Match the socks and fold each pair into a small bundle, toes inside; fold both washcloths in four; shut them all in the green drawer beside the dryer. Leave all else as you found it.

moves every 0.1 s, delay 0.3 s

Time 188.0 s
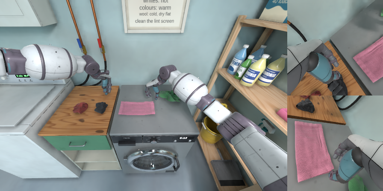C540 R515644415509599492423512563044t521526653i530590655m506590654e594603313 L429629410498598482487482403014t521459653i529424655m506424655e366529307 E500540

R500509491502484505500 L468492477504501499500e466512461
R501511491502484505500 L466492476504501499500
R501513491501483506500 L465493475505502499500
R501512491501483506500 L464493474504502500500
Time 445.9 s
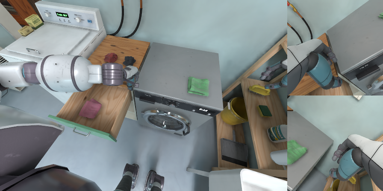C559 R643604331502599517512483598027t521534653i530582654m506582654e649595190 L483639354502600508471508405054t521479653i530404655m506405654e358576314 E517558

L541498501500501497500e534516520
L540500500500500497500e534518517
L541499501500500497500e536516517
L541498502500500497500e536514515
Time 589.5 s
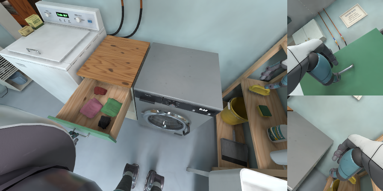C559 R643604331502598517512483598027t521534653i530582654m506582654e649595190 L391685283525555580484584448027t521466653i530418655m506418654e331578254 E517558

L503508512
L502506508
L502503505
hold
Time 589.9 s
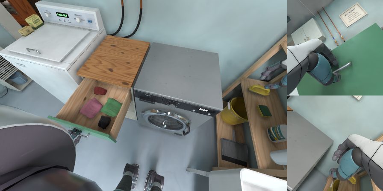C559 R643604331502598517512483598027t521534653i530582654m506582654e649595190 L392689288526555580484584448027t521466653i530418655m506418654e332581254 E517558

hold
L500500501500500500500
Li500500499
hold
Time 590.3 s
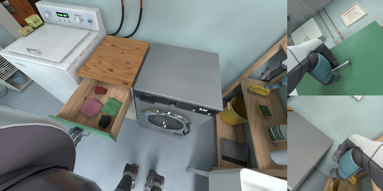C559 R643604331502598517512483598027t521534653i530582654m506582654e649595190 L393690290525554580484584448027t521466653i530418655m506419654e332582255 E517558

Lt500499500i500502500m500500501
Lt500495500i500503500m500504500
hold
Lt500495500i500505500m500505500
Lt500495500m500505500
Lt500496500i500504500m500505500
Lt500496500i500505500m500505500
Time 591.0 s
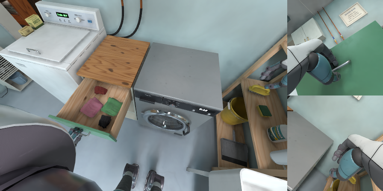C559 R643604331502598517512483598027t521534653i530582654m506582654e649595190 L393690290525554580484584448020t521462653i530421654m506422654e332582254 E517558

Lt500496500i500505500m500505500
Lt500495500i500505500m500505500
Lt500501500i500505500m500505500
Lt500501500i500505500m500505500
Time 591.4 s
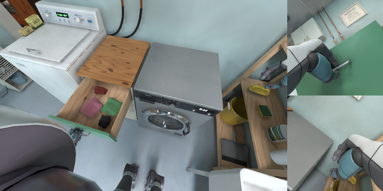C559 R643604331502598517512483598027t521534653i530582654m506582654e649595190 L393690290525554580484584448010t522458653i530426654m506428654e332582255 E517558

Li500505500
Lt500491498i500503499m500502499
Lt501482494i500508496m500504497
Lt503474491i500513494m501506496
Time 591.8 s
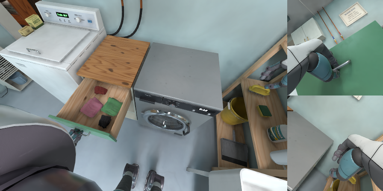C559 R643604331502598517512483598027t521534653i530582654m506582654e649595190 L393690290525554580484584448004t521457654i530432655m506433655e332582254 E517558

Lm501507496
L500499499t502477492
Lt502478492i499513494m500507496
hold
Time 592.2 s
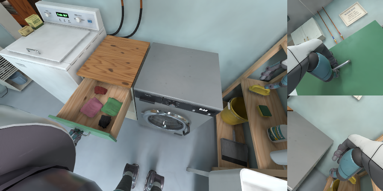C559 R643604331502598517512483598027t521534653i530582654m506582654e649595190 L393690290525554580484584448000t522454653i530434654m506434654e332582254 E517558

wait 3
L501498502
L503499506501500500500
L505499513502500500500
L506498518i499509496m500503499
L507497523503500499500t503478492i499508497
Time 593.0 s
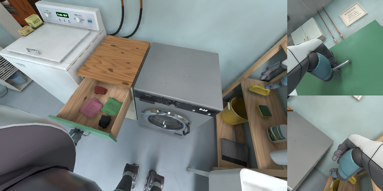C559 R643604331502598517512483598027t521534653i530582654m506582654e649595190 L393690290525554580484584448000t522453653i531435653m506435653e332582254 E517558

L507497525503500499500m500500501
L508497526503500499500
L508497526503500500500
L508497525503500499500i499509496m500502499e503504508
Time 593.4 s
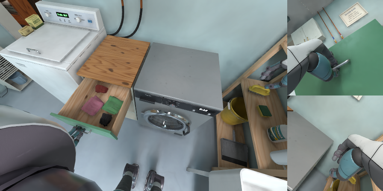C559 R643604331502598517512483598027t521534653i530582654m506582654e649595190 L395691297526552581485585450000t521452653i530438652m506439652e333584255 E517558

L508497524503500499500e503504509
L508497524502500499500
L508497525502500500500m500501499
L508497525502500500500
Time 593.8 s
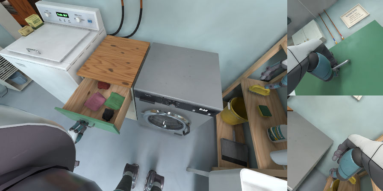C559 R643604331502598517512483598027t521534653i530582654m506582654e649595190 L398691307526548584486588454000t521452653i530439652m506439652e334586257 E517558

L508497525503500499500
L507497524
L508497524502500499500
L508497524502500500500
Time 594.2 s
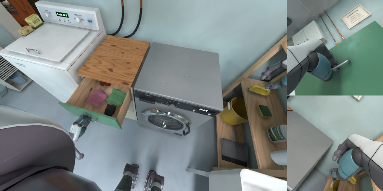C559 R643604331502598517512483598027t521534653i530582654m506582654e649595190 L401690316527545585487589457000t521453653i529439652m506440652e336588259 E517558

L508497524503500500500
L508497524502500500500
L508497524502500499500
L508497524502500499500
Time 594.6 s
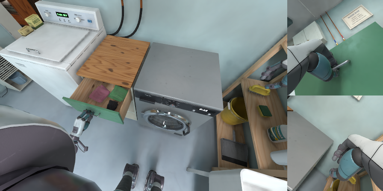C559 R643604331502598517512483598027t521534653i530582654m506582654e649595189 L404690326528542587488591460000t521453653i529439652m506440652e338591260 E517558

L508497524502500499500
L508497524502500500500t504478492e506506509
L508497524502499500500i500509496e506507509
L508497524503499500500i500508497e507508508
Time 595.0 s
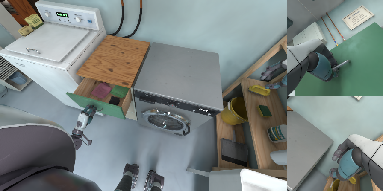C559 R643604331502598517512483598027t521534653i530582654m506582654e649595189 L407690336528538588489592463000t521453653i529439652m506440652e340595262 E517558

L508497524502500499500t503477491
L508497524502500499500i500508496m500502499
L508497524502500499500
L508497524502500500500
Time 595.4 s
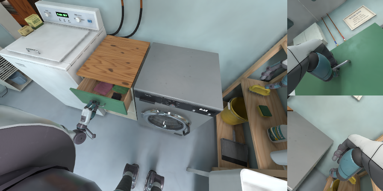C559 R643604331502599517512483598027t521534653i530582654m506582654e649595189 L410690346528535590490594467000t521453653i529439652m506440651e343599265 E517558

L508497524502500500500
L508497524503500499500
L508497524
L508497523502500500500
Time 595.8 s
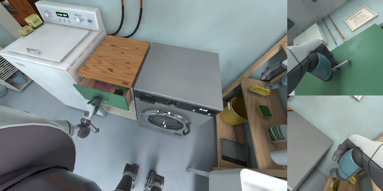C559 R643604331502598517512483598027t521534653i530582654m506582654e649595190 L413690356529531591491595470000t520453653i530440652m506441651e346603267 E517558

L507497520502500500500
L506497515
L504497511e503501507
L503497506500499500500e501499506
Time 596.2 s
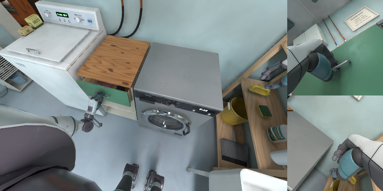C559 R643604331502598517512483598027t521534653i530582654m506582654e649595190 L416690365529528592492596474000t520453653i530440652m506441651e350608270 E517558

hold
hold
hold
hold
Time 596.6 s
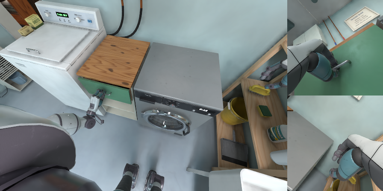C559 R643604331502598517512483598027t521534653i530582654m506582654e649595189 L418690370529526592493597475000t520453653i530440652m506441651e353610272 E517558

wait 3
L501497501
L502497503
L503497506
L503497508
L503496509
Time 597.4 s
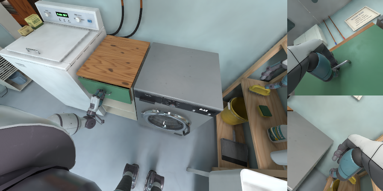C559 R643604331502598517512483598027t521534653i530582654m506582654e649595189 L418690371529526592493597475000t520452652i530440652m506441651e353610272 E517558

L503496509
L503497506
L502497502
hold
